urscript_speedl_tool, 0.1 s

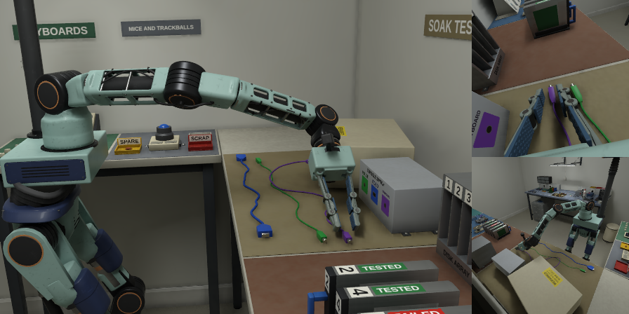R 226 443 980, 7 62 -78, -100 -1 -9, 29. Camera 481, -1 28 96, 100 3 0

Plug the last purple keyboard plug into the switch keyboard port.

speedl(in_tool([-0.020, -0.003, 0.037, 0.00, 0.00, 0.00]), a=5)
rq_move(202)
